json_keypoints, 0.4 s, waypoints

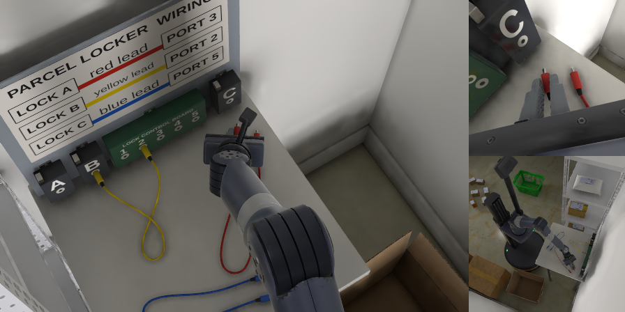R 729 -31 893, 65 -26 -71, -37 -93 0, 11. Camera 114 162 2192, 40 -12 -91, -31 -95 -1
{"arm": {"points": [651.2, 0.2, 978.3, 735.1, -16.8, 892.8, 723.6, -45.6, 892.8]}}

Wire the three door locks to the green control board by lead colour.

{"arm": {"points": [651.2, 2.8, 994.6, 733.0, -19.3, 909.1, 725.7, -37.9, 909.2]}}
